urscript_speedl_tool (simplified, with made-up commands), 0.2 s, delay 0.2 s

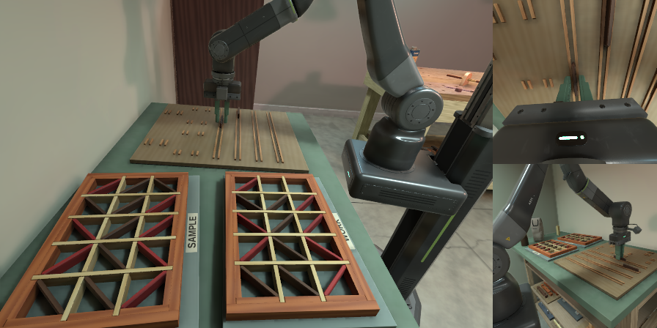R -54 336 807, 0 100 0, 100 0 2, 14. Camera 368, 4 53 85, 100 -8 0

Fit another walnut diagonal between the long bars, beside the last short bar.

speedl(in_tool([-0.001, 0.001, -0.034, 0.00, 0.00, 0.00]), a=5)
rq_move(255)
